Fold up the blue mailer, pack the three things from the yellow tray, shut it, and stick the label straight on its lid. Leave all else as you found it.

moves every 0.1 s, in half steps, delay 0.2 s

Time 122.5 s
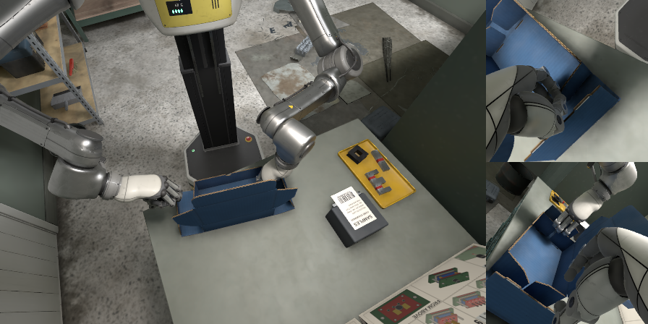C559 R438657314524596487595479522055t512510635i520599637m506564621r488548607e340579361 L522674336548588499587452507000t526415610i523405614m505409620r486415614e564624410

Ri504508498m501529506r501552511 Li501504500
Rt499496499m501515500r502519499 Li501501501
Rr502507499 Li501500501
Rt500501500i500500501m500504500r501501500 Li501501500
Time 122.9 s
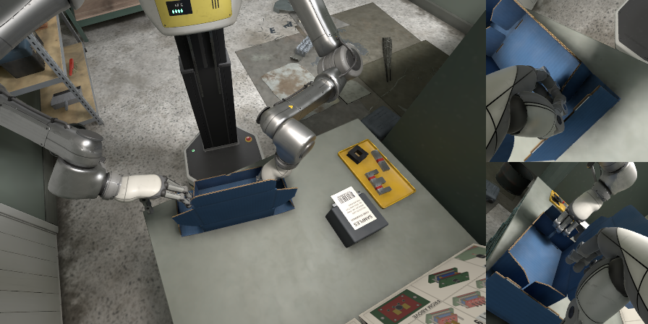C559 R438657314524596487595479522101t509491633i525611635m506607635r488610632e340579361 L522674336548588499587452507000t526415610i523405614m505409620r486415614e564624410

R511518503498500496500 Li501503500
R526548507494502489500e517546498 L503512505i501504500
R536572508493502483500e523570501 Li501506499
R536578508492504484500e524582507 L503514505i502507499
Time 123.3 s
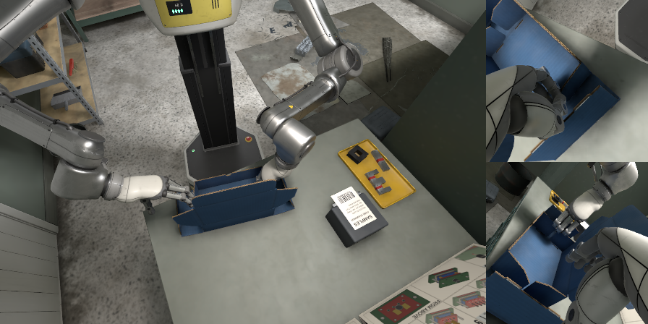C559 R441661314527595486595477522102t509492633i525610636m507611635r489611632e341583361 L522674336548588499587452507000t526415610i523405614m505409620r486415614e564624410

R528576506493502488500e523580513 Li502508499r499499501
R516572505 Li502509498
R511564503 L505514504i501504500
R514550504 Li501500501
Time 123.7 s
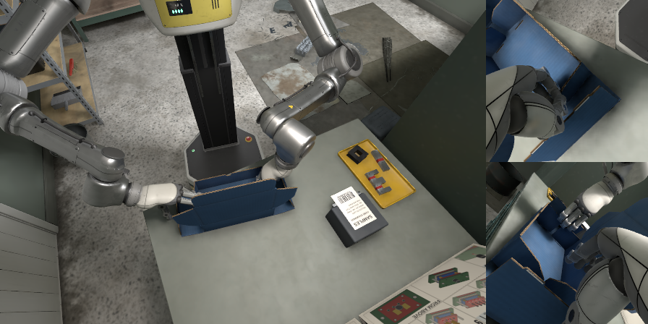C559 R447679315535592482593469522102t509492633i525609636m507611635r489611632e345598363 L522674336548588499588452507000t526416610i523407614m505409620r486416614e564624410

R516530505 Li501499501
R519510506 Li501500501
R519490506 L505514504503500494500i501502500r499497501
R519478506i500501500 Li501504500
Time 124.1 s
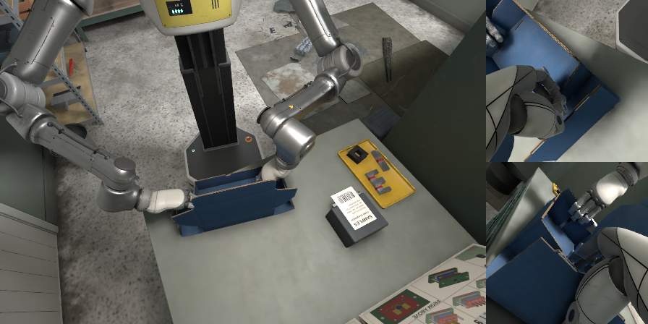C559 R449684316535592482593469522103t509490633i525609636m507611635r489611632e348603364 L522674336548588499588453507000t526415610i523406614m505409620r486416614e564624410

R521468505501500497500t501505502e503480489 Li502505500
R522462504501500493500t501508503i500502500e502484492 L505514504i502506499
R523464506502500490500t501508503i500499500m500497500r500497500e500498500 Li502507499
R519472506502500487500t501511503i500499500m500501500r500496500 Li502508499r500497501
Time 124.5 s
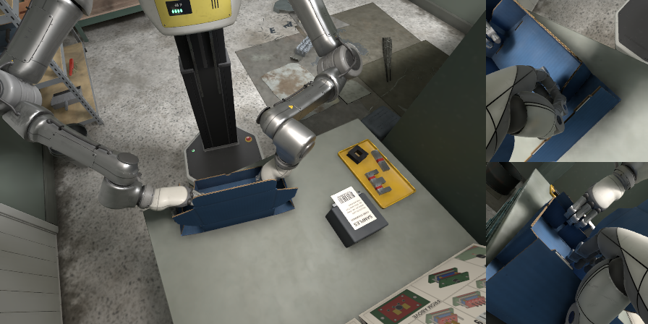C559 R452679316536591482592468521103t508484631i525611635m507611635r489611632e349600362 L521674336548588499588453506000t526416610i523406613m505409620r485416614e564624410

R516480505504500486500t501515504i500498500m500499500 Li501502501
R516484505505500484500t501515504 Li501499501
R516486505504500482500t501515504m500499500 Lt501497498i501499501
R517490507504498482500t501514504 Li501500501
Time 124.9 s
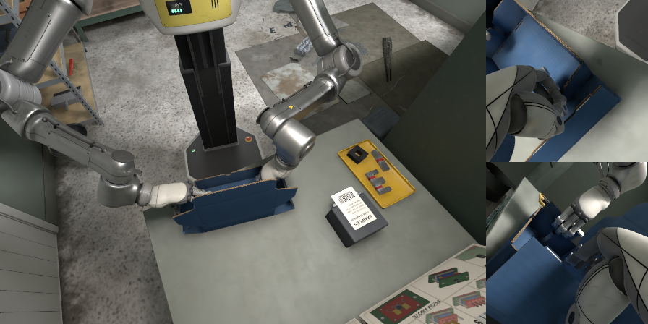C559 R455673317545588483589459520103t508484631i524603637m506609635r489607631e347602364 L521674336548588499588452507000t526416610i522406614m505409620r486416614e564624410

R517492507506498481500t501515504 Li502502501
R516492505505498479500t501513504 Li502504500r498497501
R511492503506500481500t500511502i500503499m500498500r500498500 Li503505500
R509492504504500482500t500509501i500502499 Li503506499
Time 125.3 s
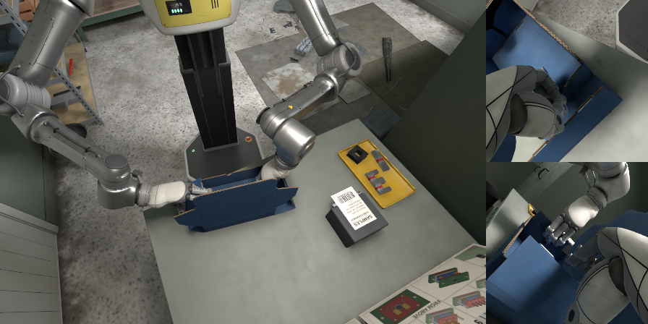C559 R458671317555582486583448520095t509494634i524603637m506609635r489607632e348610368 L522674336548588499588453507000t526416611i522406614m505409620r486416614e564624410

R508494502503500485500t500509501m500498500 Li503508499r498497502
R508494502503500489500t500509501i500502499m500498500r500499500 Li503509498
R505496502502500492500t499510501i500501499m500497500r500498500 Li502502500
R505496502501500493500t499509501i500501499 Li501499501
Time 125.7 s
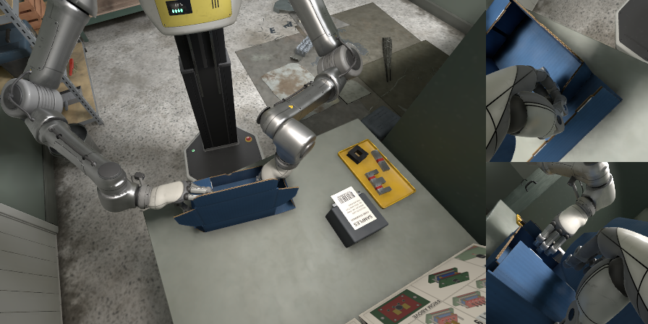C559 R459670318562577488578440518086t510501635i524600638m506607635r489605631e349616372 L522674336548588499588453507000t526416611i523407614m505409620r486416614e564624410

R505500502501500493500t499508500m500498500 Lm500501501
Rt499500500i501506498m500501500
R503500501501500497500t499498499i501507498m500501500r500499500 Li502502500
R503500501501500497500t499499500i501507498 Li502504500r498496502
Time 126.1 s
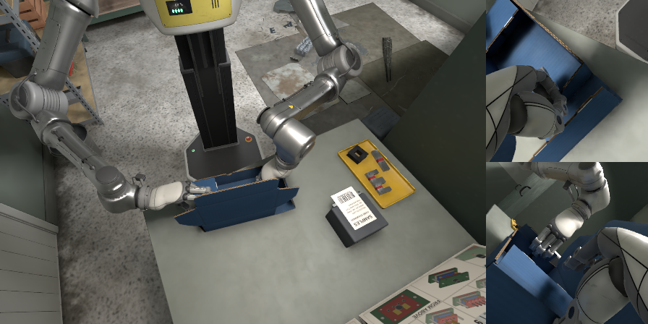C559 R459670318565575488575437518079t511505635i524597639m506605635r489604631e350619374 L522674336548588498588453507000t526416611i522406614m505409620r486416614e564624410

Rt499501500 Li503505499
Rt499502500i500505498m500499500 Li503506499
R502502499t499503500i500505498 Li503507499
Rt499503500i500505498 Li502502500m499501500
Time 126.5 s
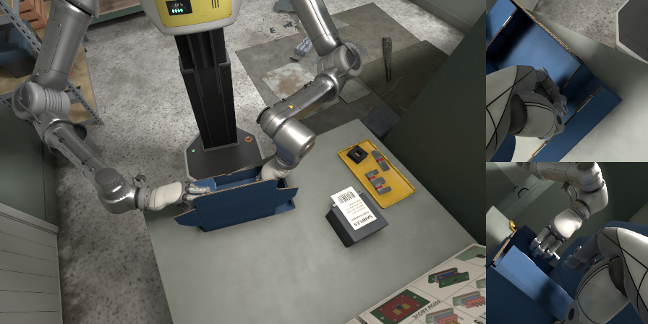C559 R459670318566574489575436518085t510501635i524599638m506605635r489603631e350620374 L522674336548588498588453507000t526416611i522406614m505409620r486416614e564624410

R500502500t499502500 Li501500501m499501499
Rt499502500r500499500 Li501499501
Rt499502500 Li502500501r498496502
Rt499502500i501504498 Li502502500
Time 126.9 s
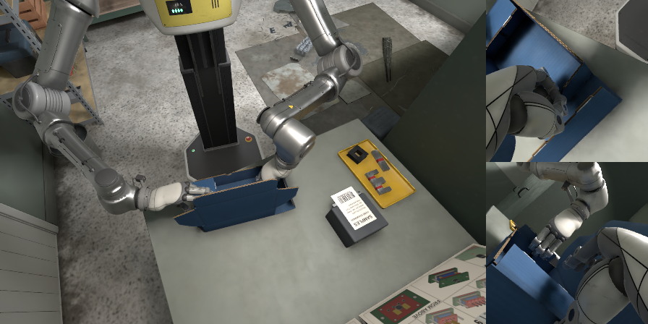C559 R459670317566574489575436518083t511502635i524599638m506605635r489603631e350620374 L522674336548588498588453507000t526416611i522406614m505410620r486416614e564624410

Rt499502500i501504498 Li503504500
Rt499502500i501504498 Li503505500m501500500
Rt499502500i500505498 Li503506499r498495502
Rt499502500i500505498 Li503508499
Rt499502500i500504498 Li502503500m500500501
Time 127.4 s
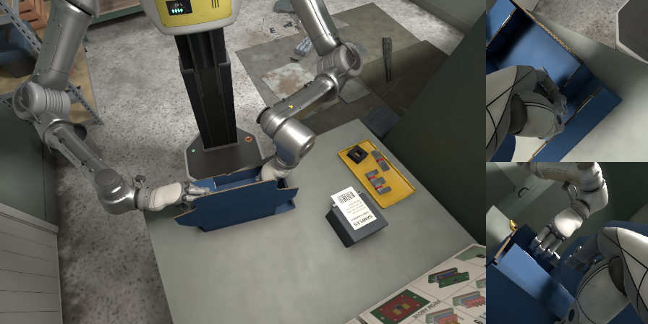C559 R459671317566574489575436518083t511502635i524598638m506605635r489602631e350620374 L521674336548588498588453507000t526416611i522406614m505409620r486416614e564624410

Rt499502500i500504498 Li501500501
Rt499502500i500504498r500499500 Li501499501
Rt499502500i500505498
Rt499502500i501505498 Li502502500
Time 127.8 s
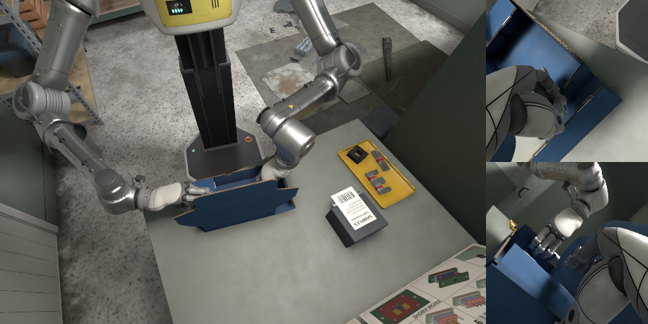C559 R459670317566574489575436518083t511502635i524598638m506605635r489602631e350620374 L521674336548588498588453507000t526416611i522406614m505409620r485415615e564624410

Rt499502500i501505498m500499500 Li502503500
Rt499502500i501505498 Li503505500
Rt499502500i500504498 Li503506499m500501500r499496501
Rt499503500i500504498 Li503507499
Rt499503500i500504498 Li502504500
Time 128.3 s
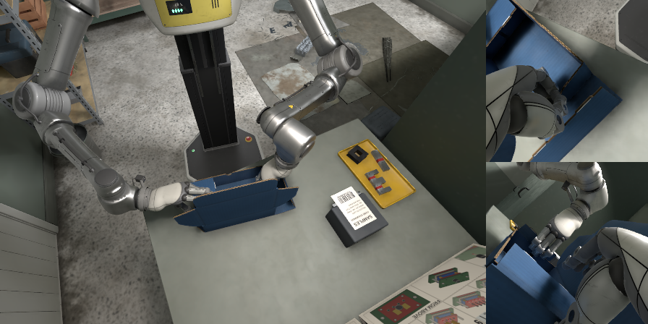C559 R459671317566574489575436518082t511502635i524598638m506604635r489601631e350620374 L521674336547588498588453507000t526416611i522406614m505409620r485415615e564624410

Rt499503500i500504498 Li501500501
Rt499503500i500504498r500499500 Li501499501
Rt499503500i501504498m500499500
Rt499503500i501505497 Li502502500
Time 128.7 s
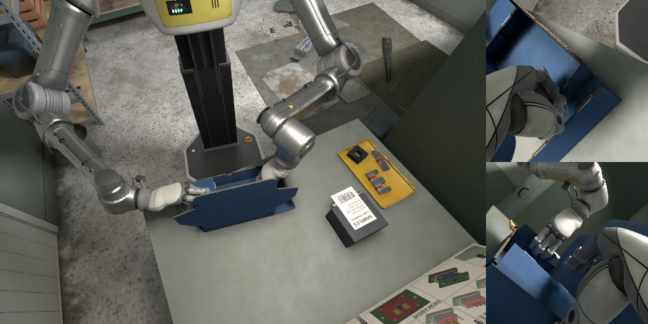C559 R459671317566574489575436518081t511503634i524597639m506604635r489601631e350620374 L522674336548588498588453507000t526416611i522406614m506409620r486415614e564624410

Rt499503500 Li503503500
Rt499503500i500502498 Li503505500m499501499
Rt500505500i500500499m500498500r500498500 Li503506500
Rt500505500i500498500m500497500r500497500 Li503507500
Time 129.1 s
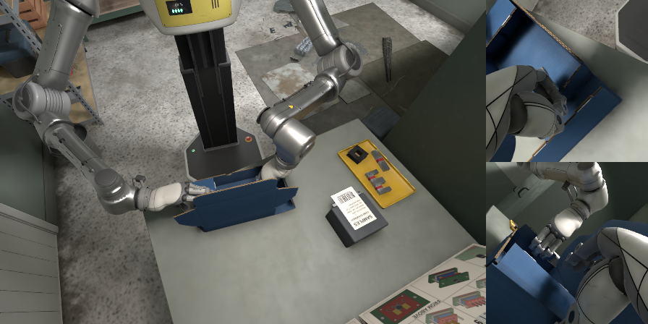C559 R459671317566574489575436518083t511503634i525601636m506603635r489601631e350620374 L522674336548588498588453507000t526416611i522406613m506409620r486415614e564624410

Rt500505500i500498500 Li502503500m499501500r498497502
Rt500505500i500497500m500497500r500497500 Li501500501
Rt500506500r500497500 Li501499501m499501501
Rt500506500i500497500m500497500
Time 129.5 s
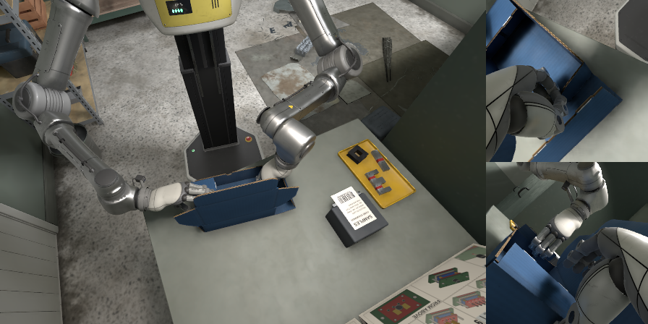C559 R459671317566574489575436518078t511505634i525599636m506600635r489598631e351620374 L522674336548588498588453507000t526416611i522406614m505409619r486415614e564624410

Rt500506500i500498500m500497500r500497500 Li502502500
Rt500506500i500497500m500497500 Li503503500m500500501
Rt500506500r500497500 Li503505500
Rt500506500i500497500m500498500r500497500 Li503506499r499496501
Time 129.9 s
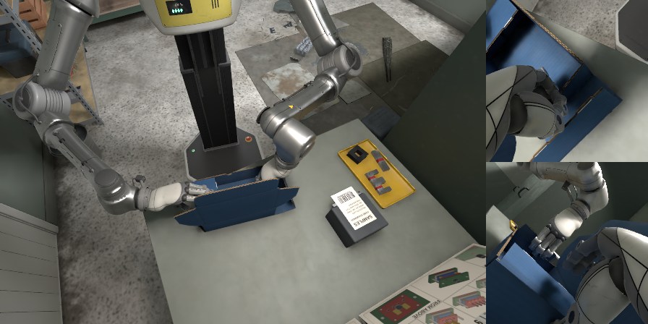C559 R459671317566574489575436518072t512508634i525596636m506597635r489594631e351620374 L521674336547588498588453506000t526416611i521406614m505410620r485416615e564624410

Rt500506500m500497500 Li503507499
Rt500506500i500498500r500498500 Li502503500
Rt500498500i500501500m500499500r500503500 Li501500501
Li501499501
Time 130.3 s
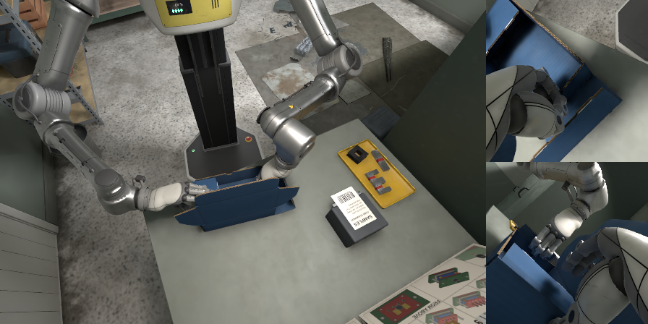C559 R459671317566574489575436518066t512511634i525592636m506593635r489591631e351620374 L522674336547588498588453506000t526416611i522407613m505409620r486416614e564624410

Rt500498500i500501500m500498500r500498500
R503500501t500499500i500498500m500495500r500495500 Li502502500
R504502498499500503500i500498499 Li503503500
Ri500498499m500496500r499497500 Li503504500m500501500
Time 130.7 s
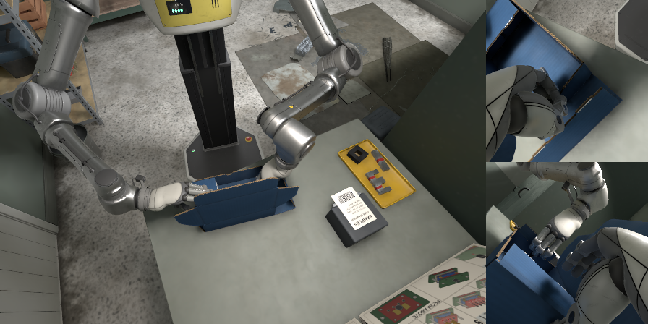C559 R459671317566574489575436518070t511506634i525593636m506592635r489592631e351620374 L522674336548588499588453506000t526416611i521405614m505409620r486415614e564624410

R504500498497500504500t500500499i500497500 Li503506500
R504502498497498504500t500504500i500498500r500497500 Li503507500
R504502498497498504500t500508500i500497500m500499499r500497500e504490486 Li503506500
R504502498497500504500t501510501i500496500m500497500r500497500e503490489 Li502500501
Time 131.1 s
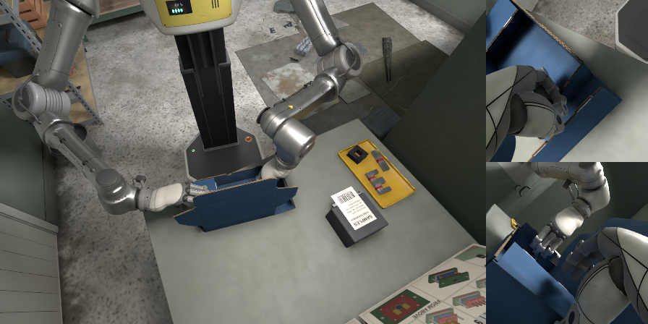C559 R459671317565575488576438519067t511505633i524589636m506588635r488587631e351620373 L522674336548588499588453506000t526416611i522407613m505409620r486415614e564624410

R504502498499500503500t500509500i500496500m500497500r500496500 Lt501497497i501499501
R503502501499500503500t500507500i500496500m500496500r500496500 Li501499501
R503500501t500507500i500496500m500496500r500496500 Li502501500
R503500501498500505500t500507500i500496500m500496500r500496500 Li502502500
